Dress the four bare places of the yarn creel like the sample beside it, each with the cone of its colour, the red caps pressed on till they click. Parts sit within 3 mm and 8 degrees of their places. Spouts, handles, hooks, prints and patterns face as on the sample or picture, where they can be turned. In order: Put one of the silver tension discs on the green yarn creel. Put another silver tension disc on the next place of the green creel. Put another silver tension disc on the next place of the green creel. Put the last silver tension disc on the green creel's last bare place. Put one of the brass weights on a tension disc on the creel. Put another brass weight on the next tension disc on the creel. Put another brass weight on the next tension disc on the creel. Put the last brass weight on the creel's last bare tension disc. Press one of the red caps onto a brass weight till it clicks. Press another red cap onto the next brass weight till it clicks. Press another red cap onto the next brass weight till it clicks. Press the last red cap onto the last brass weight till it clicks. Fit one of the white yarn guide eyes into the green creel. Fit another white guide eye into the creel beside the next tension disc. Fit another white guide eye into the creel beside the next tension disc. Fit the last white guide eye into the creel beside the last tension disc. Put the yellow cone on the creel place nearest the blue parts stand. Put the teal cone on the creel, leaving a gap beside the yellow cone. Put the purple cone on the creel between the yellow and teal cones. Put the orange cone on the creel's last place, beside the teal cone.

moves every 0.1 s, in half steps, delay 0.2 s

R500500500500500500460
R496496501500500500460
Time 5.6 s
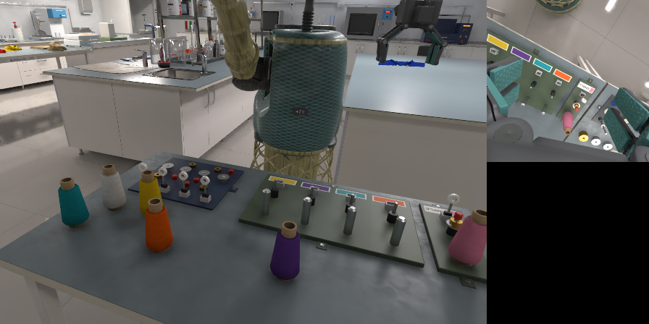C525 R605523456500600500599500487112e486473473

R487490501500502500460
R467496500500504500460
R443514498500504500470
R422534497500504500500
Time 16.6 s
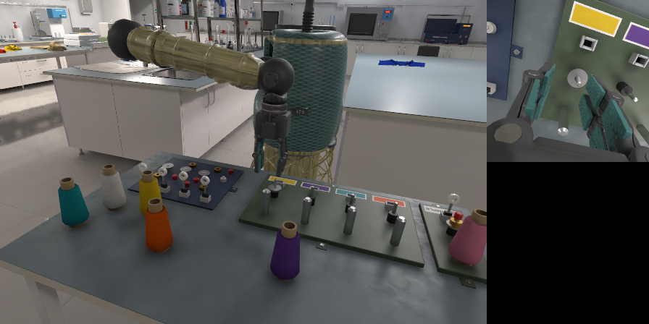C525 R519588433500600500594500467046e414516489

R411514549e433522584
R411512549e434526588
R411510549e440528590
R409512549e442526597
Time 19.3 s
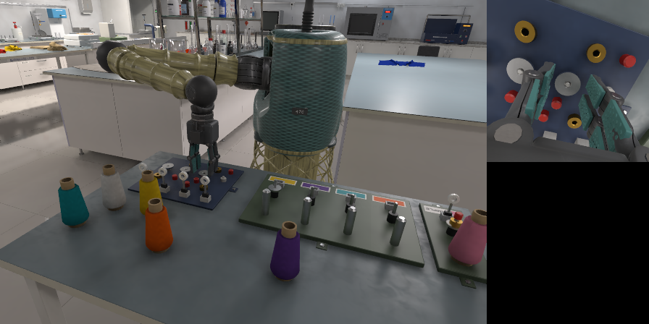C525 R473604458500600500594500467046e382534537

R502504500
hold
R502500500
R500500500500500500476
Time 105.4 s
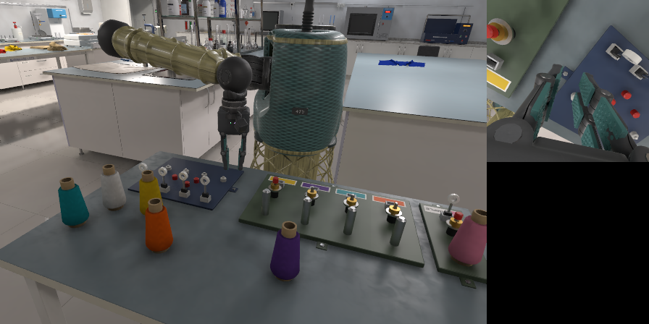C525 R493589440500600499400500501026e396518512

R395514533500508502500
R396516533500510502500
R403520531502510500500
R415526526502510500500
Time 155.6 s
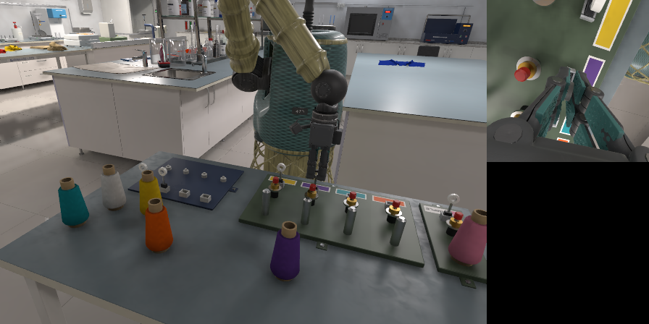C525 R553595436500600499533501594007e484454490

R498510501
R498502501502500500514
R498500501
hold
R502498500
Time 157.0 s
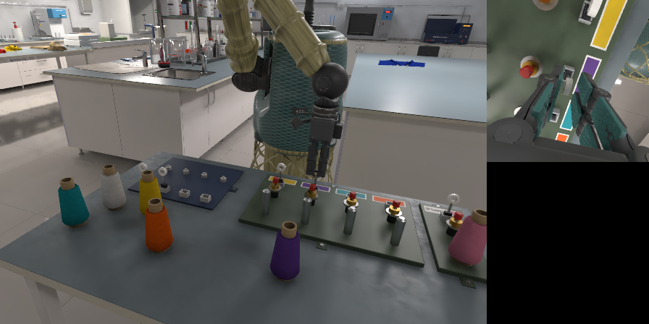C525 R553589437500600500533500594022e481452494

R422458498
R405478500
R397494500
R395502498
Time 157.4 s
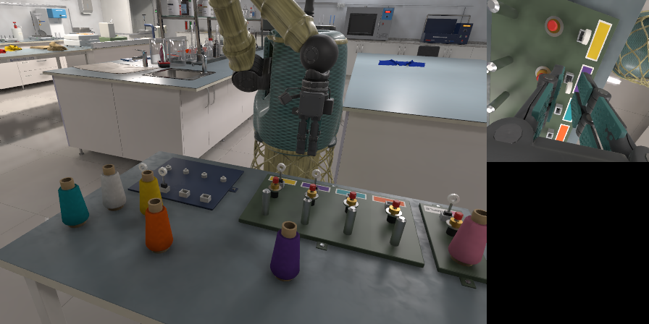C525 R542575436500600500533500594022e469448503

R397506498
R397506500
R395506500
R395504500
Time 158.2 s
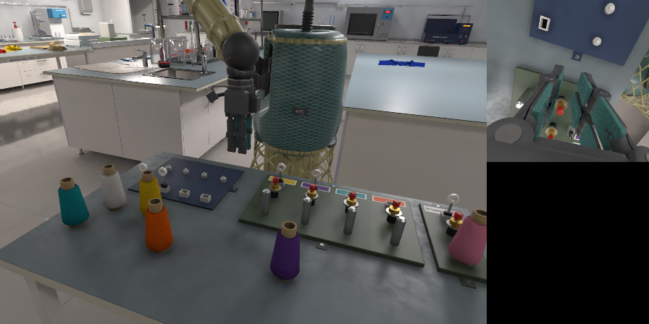C525 R497575436501600500533500594022e436455520

R397504500
R397504500
R395506498
R400508497
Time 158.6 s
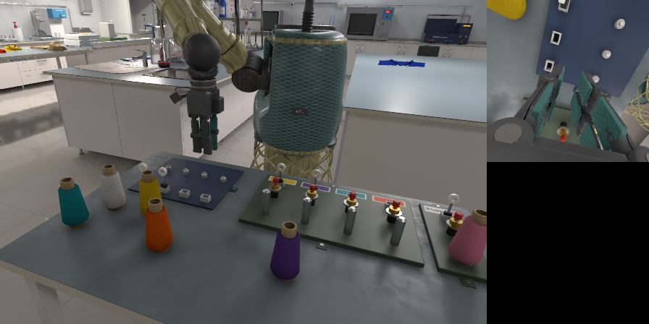C525 R474576436501600500533500594022e423461529

R412520498
R430532499
R459536500
R484530498
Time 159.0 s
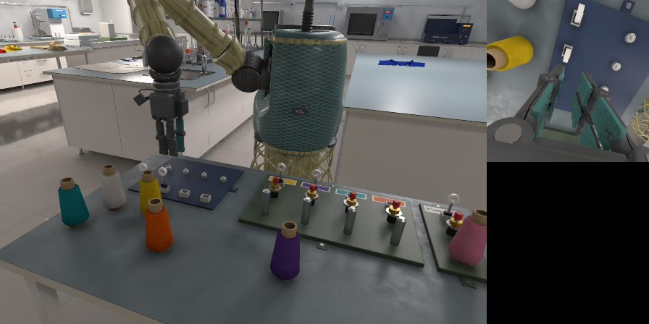C525 R453579435501600500533500595022e413468536

R498514500
hold
hold
hold
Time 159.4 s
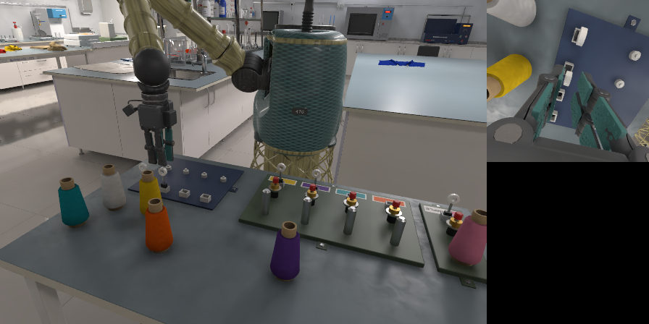C525 R447585435500600500533500594022e410471535

R500512500e495508495
R500524500e494512490
R500534500e496514484
R502538500
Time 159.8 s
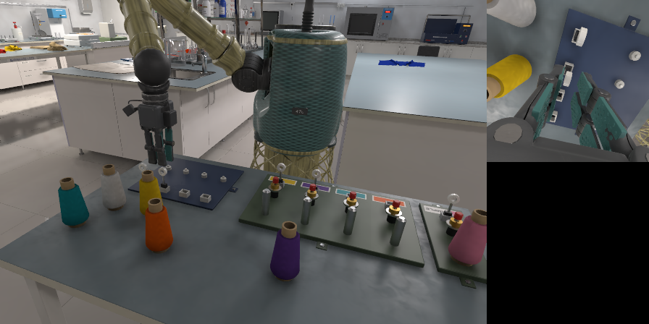C525 R447586435500600500533500594022e410471535

R502532500
R502524500
R500514500
R500506500
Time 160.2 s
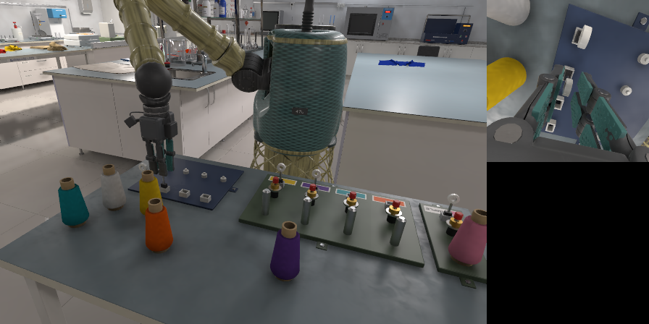C525 R447593435500600500533500594022e409474532

hold
R502500500500500500478
hold
hold
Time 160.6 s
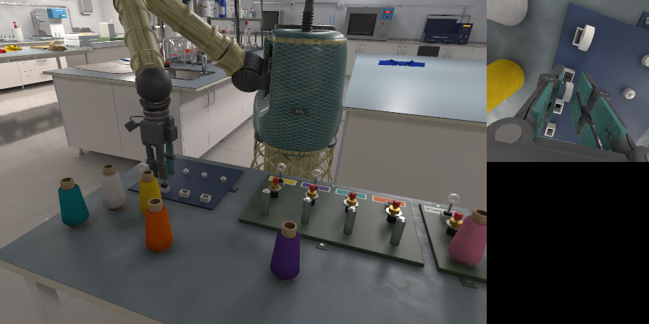C525 R447595435500600500533500594022e409474531

hold
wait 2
R502486500
R502468500
R508442500
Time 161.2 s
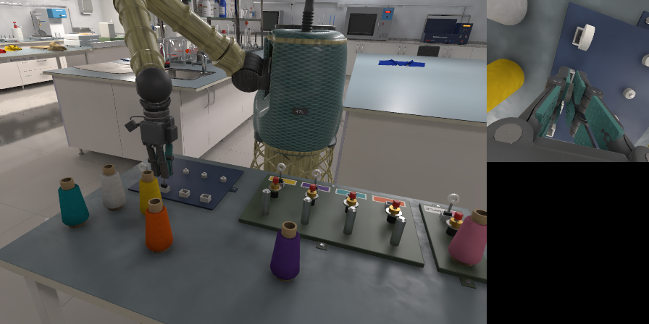C525 R447596435500600500533500594007e409474531

R519422499
R544418497
R569428495
R590450494
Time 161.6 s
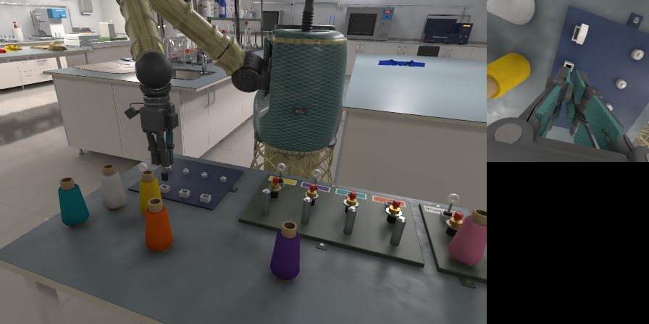C525 R449584435500600500533500594007e410470535

R602470495
R607486494
R607494492
R607498492
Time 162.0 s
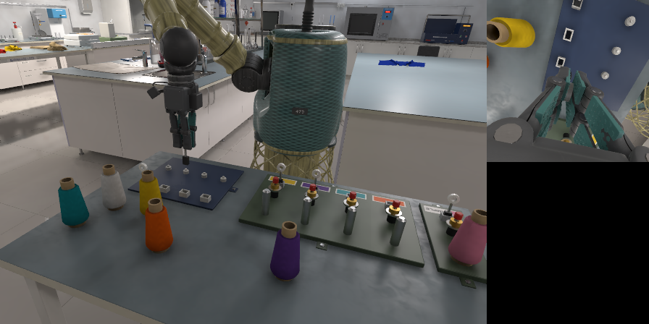C525 R467573434499600500533500594007e420462532

R609498493e555482454
R609500493
R609500493
R609498493
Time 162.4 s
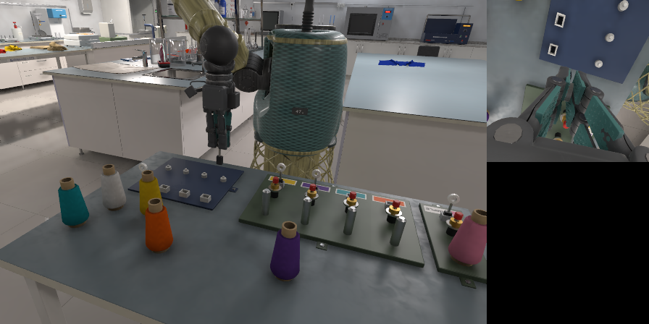C525 R490572433499600500533500594007e433456522

R609498495
R609498493
R609498493
R609498493
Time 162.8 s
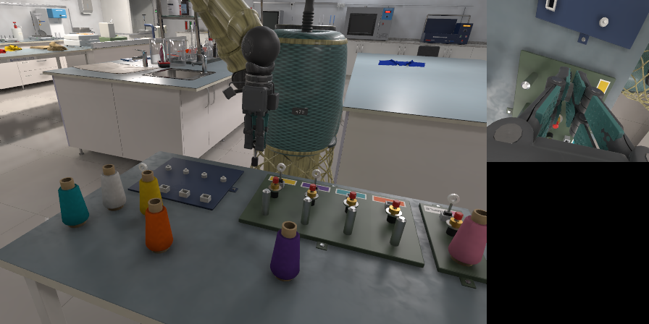C525 R513572432499600500533500594007e449452512

R607496492
R607498492
R607498492
R609500495
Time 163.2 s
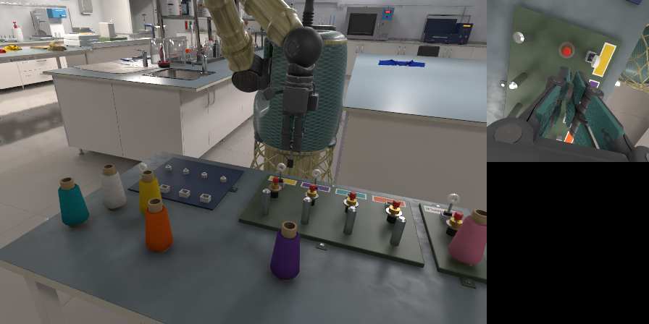C525 R536571430499600500533500594007e466449504

R607504492
R603520493
R595538493
R574558494
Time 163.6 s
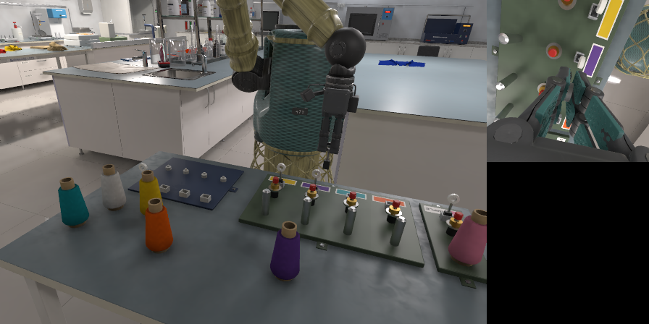C525 R560572429499600500533500594007e484449497

R548570498
R523558498
R506538500
R500518500
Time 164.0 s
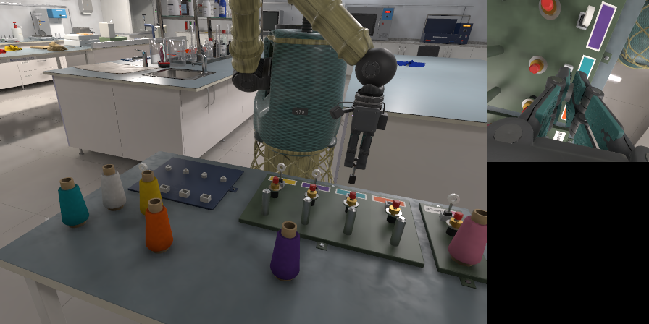C525 R576583428499600501533500594007e499454488

hold
R498500500
hold
hold
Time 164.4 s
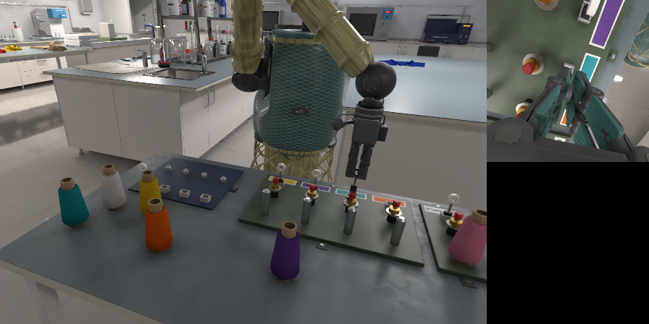C525 R577588428500600500533500594007e501456486

hold
R500504500
R500508500
R500512500
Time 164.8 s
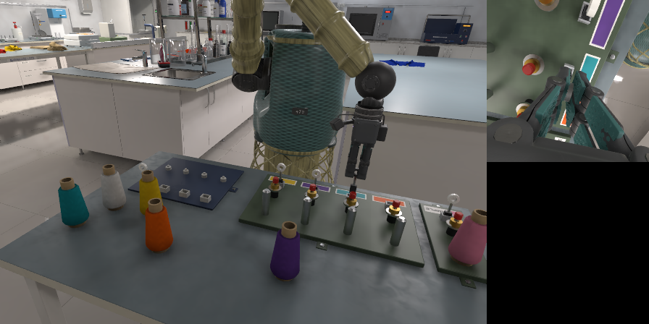C525 R577588428500600500533500594007e501456486

R500514500
R502516500
R502516500
R502518500
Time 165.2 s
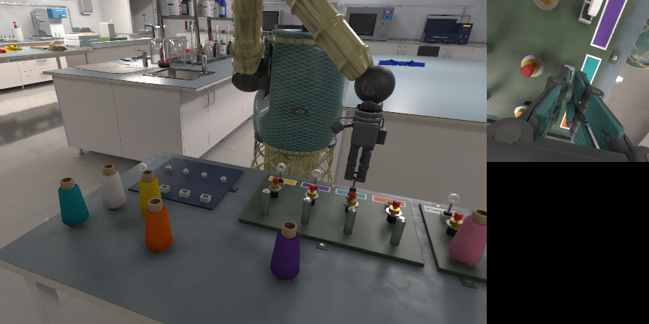C525 R577591428500600500533500594007e502457485

R500522500
R500524500
R502522500
R502518500
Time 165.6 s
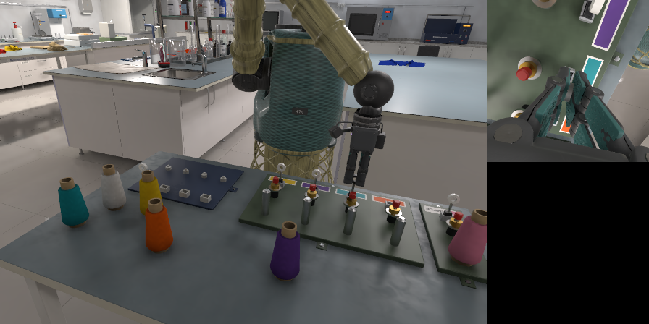C525 R577594428500600500533500594007e503459483

R502520500
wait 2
R502512500
R502504500500500500514
R502502500
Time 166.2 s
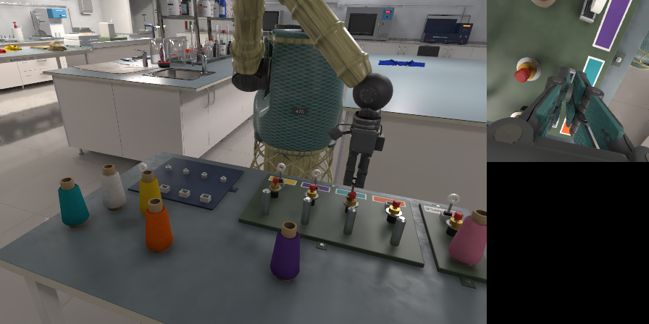C525 R577595428500600500533500594007e503459483

hold
hold
hold
hold
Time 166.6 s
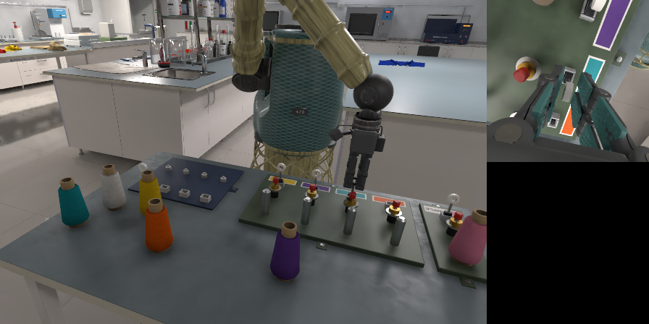C525 R577595428500600500533500594022e503459483

R500486500
R500468500
R498442501
R491424502
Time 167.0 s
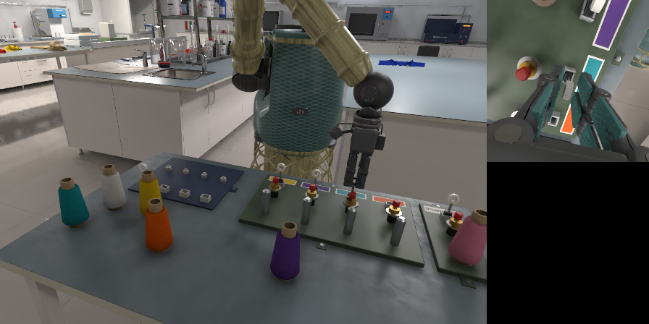C525 R577593428500600500533500594022e503458484

R468422504
R441436505
R416460507
R400482510e414490529
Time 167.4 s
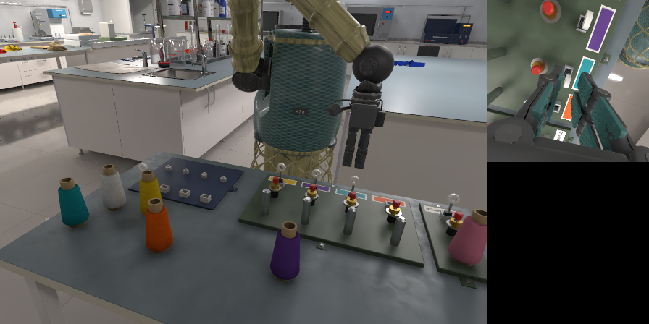C525 R572578429500600500533500594022e496453490

R395496508
R394504510
R394506510
R396506510
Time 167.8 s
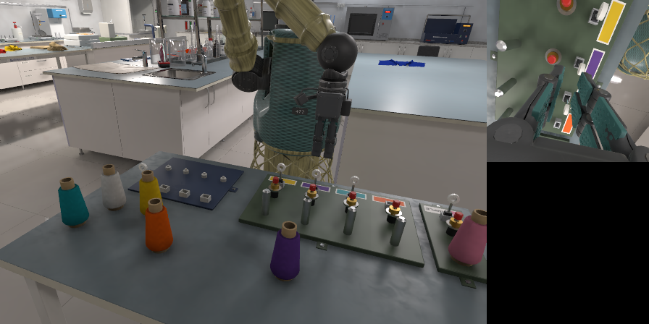C525 R551574430500600500533500594022e478450497

R394506510
R394506510
R394504510
R394504510
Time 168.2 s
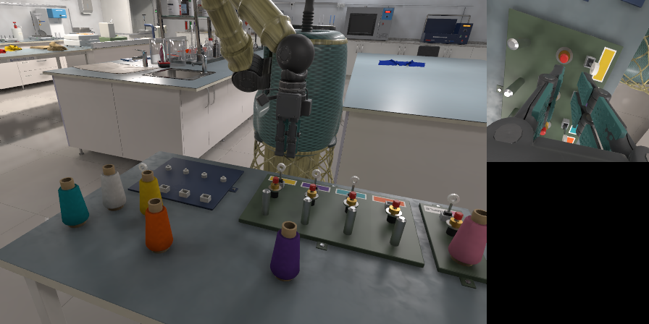C525 R528575432501600500533500594022e461450505

R395504508
R394506510
R394506510
R394504510e433524545
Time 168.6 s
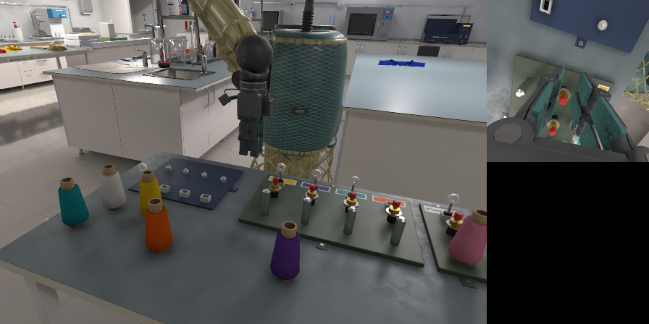C525 R505576434501600500533500594022e445453514

R394504510e433526545
R395506508e439526546
R395504508e442526547
R394504510
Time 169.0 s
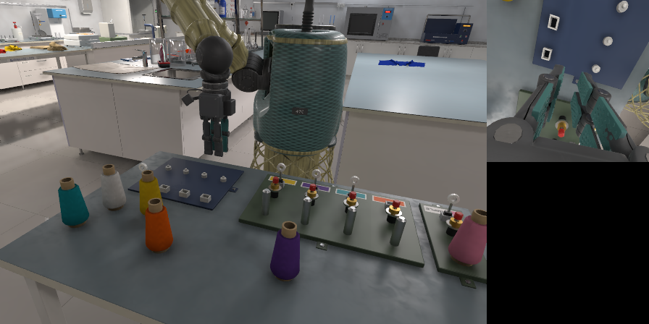C525 R481578436501600500533500594022e429458524

R394504510
R394504510
R395504508
R395506508
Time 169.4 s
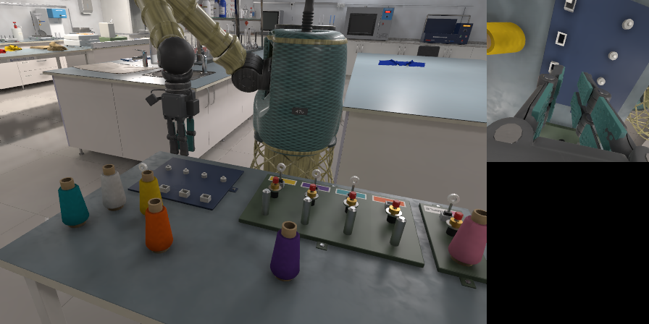C525 R458579438501600500533500594022e416464535

R403512508
R418518506
R448522503
R477524500
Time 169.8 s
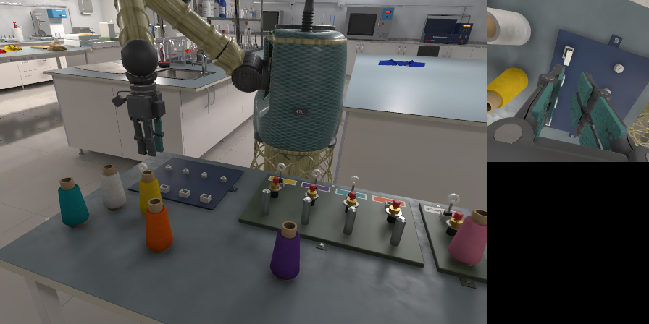C525 R437581440501600500533500594022e406471544

R496514499
hold
hold
hold
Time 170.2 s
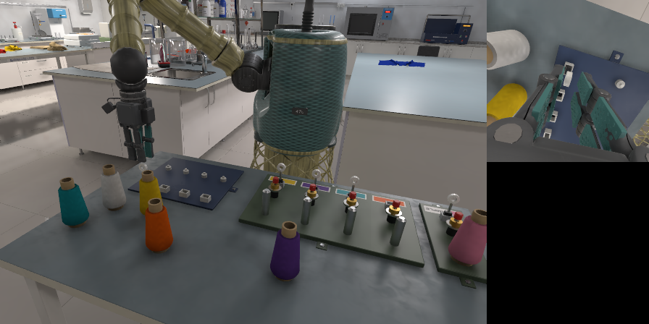C525 R432585440500600500533500594022e403475545

hold
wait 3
R502510499
R502522499
R502532500
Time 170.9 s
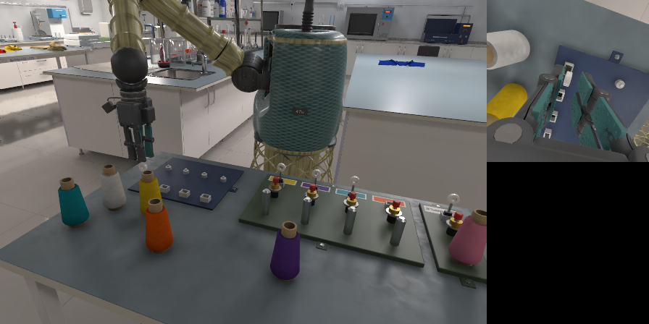C525 R432585441500600500533500594022e403474545

R502538500
R502534500
R500524500e494512490
R500512500e495508495
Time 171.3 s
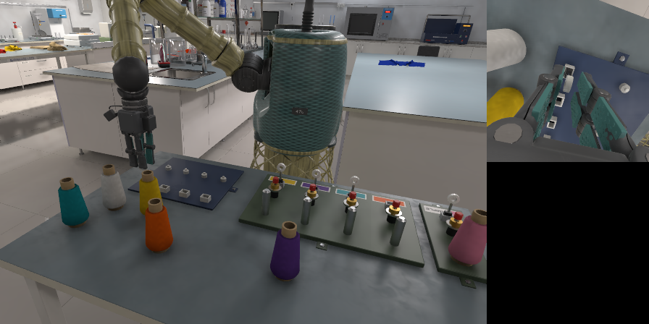C525 R432592440500600500533500594022e403476542

R502506500e499504498
Re500502498
hold
R500498500500500500478
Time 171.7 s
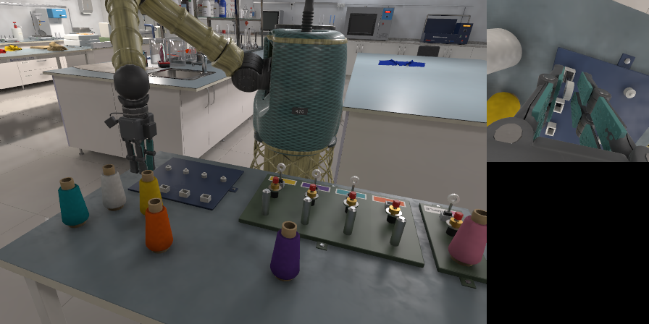C525 R432595440500600500533500594022e402478541

hold
hold
hold
hold
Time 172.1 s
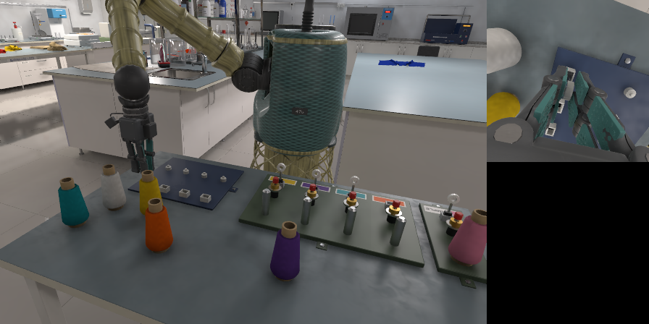C525 R432595440500600500533500594007e402478541

hold
R502486500
R504468501
R508440500
R519420499
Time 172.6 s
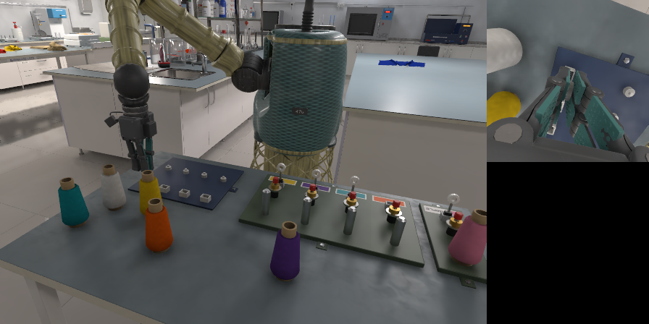C525 R432594440500600500533500594008e402477541

R547416494
R575428490
R594452487
R605472486
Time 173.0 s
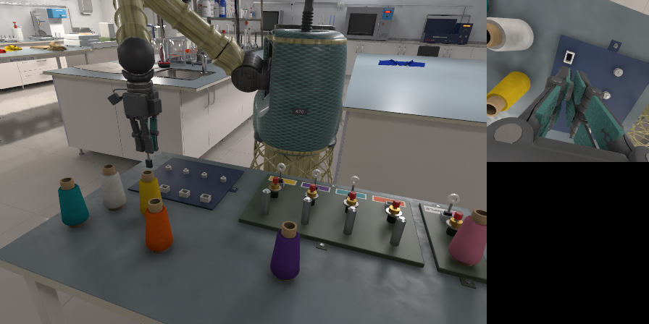C525 R439578440500600499533501594008e406471545

R609488487
R611498487e548474450
R611498485e549478446
R609498485
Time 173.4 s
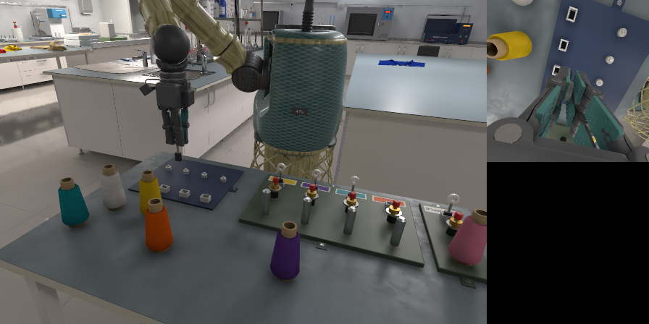C525 R461572437499600500533500594008e417462538

R609498485
R611500487
R611498485
R611498485
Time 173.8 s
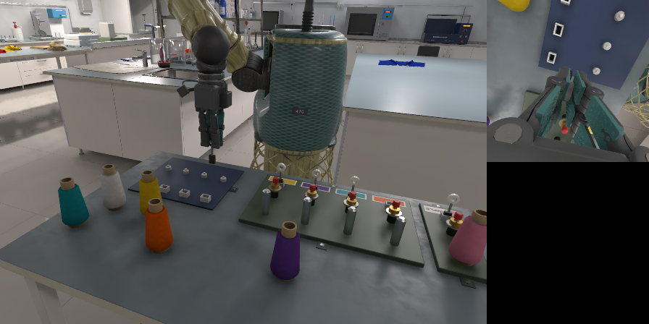C525 R485572434499600500533500594008e429457526

R611498485
R611500485
R609500485
R609498485
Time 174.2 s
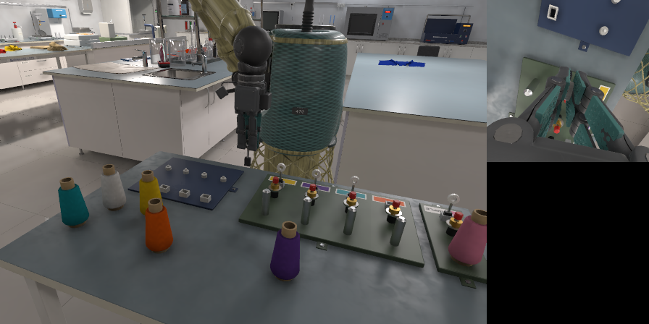C525 R508572431499600500533500594008e445452515

R611498485
R611498485
R609498485
R609498485
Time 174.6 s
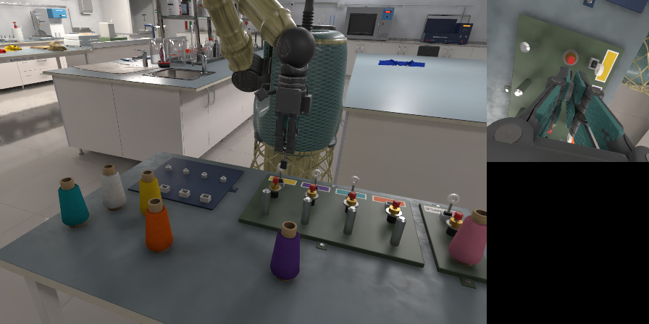C525 R532572428499600500533500594008e462449505

R609498485
R611498485
R609498487
R609498487
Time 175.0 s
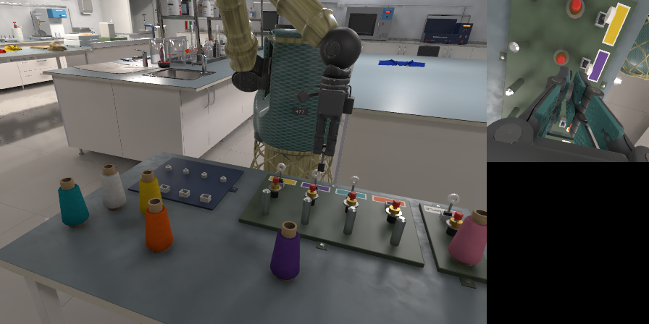C525 R556571425499600500533500594008e480450497

R609500487
R609506487
R605518486
R599536486
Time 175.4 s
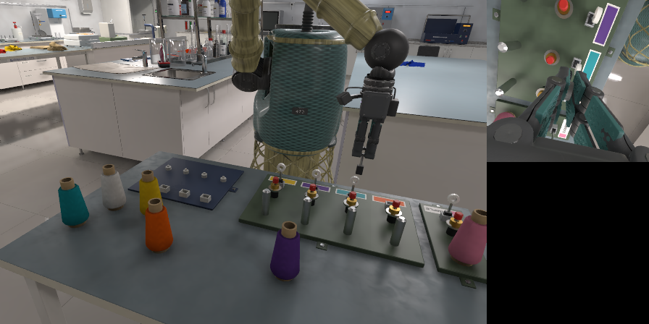C525 R580571423499600500533500594008e498452490

R575558490
R551570493
R524560496
R506542500
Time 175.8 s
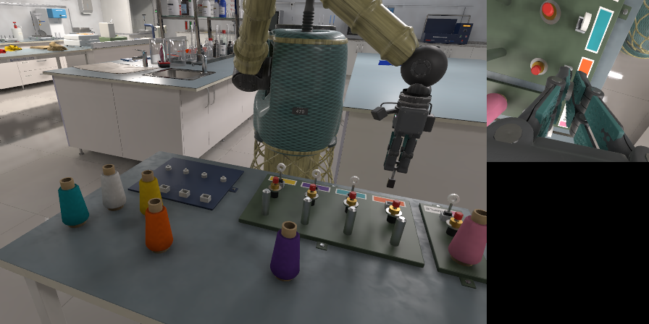C525 R599581420499600501533500594008e515459483

R500518500
hold
hold
hold
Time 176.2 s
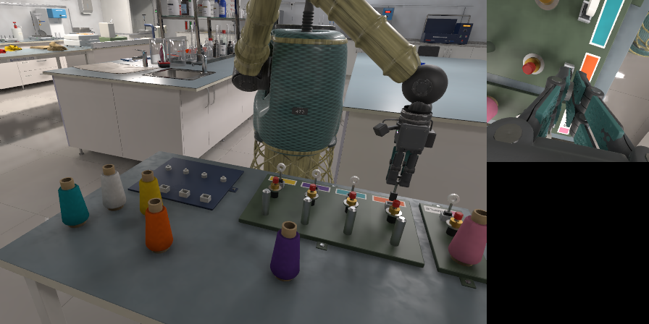C525 R601588420500600500533500594008e520464480

hold
R498500501
hold
hold
R500500500
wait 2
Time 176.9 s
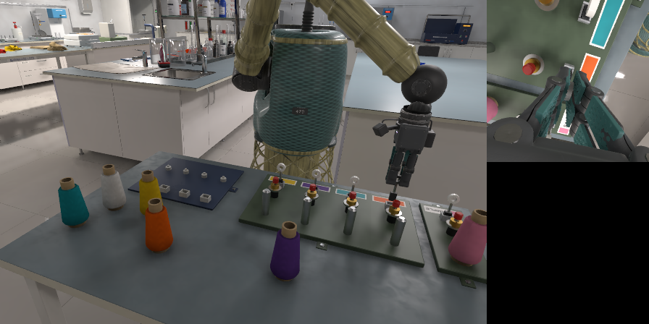C525 R600588420500600500533500594008e520463480

R500504500
R500510500
R500514500
R500514500
R500514500
R500516500
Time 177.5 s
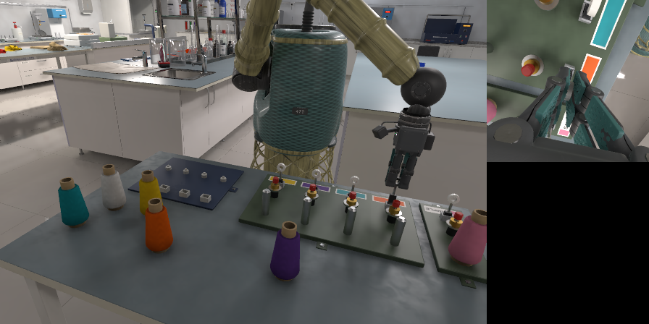C525 R600590420500600500533500594008e520464479

R500520500
R500524500
R500524500
R500522500
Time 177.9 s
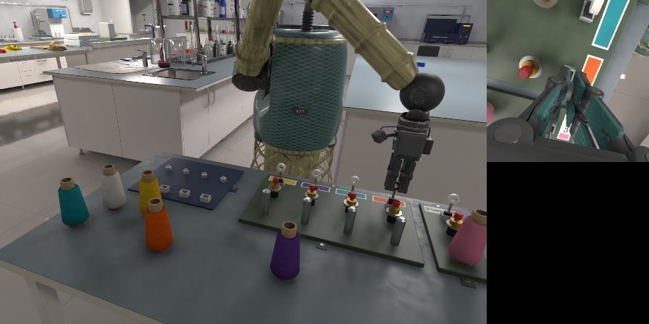C525 R600593420500600500533500594008e521466478

R500520500
R500522500
hold
hold
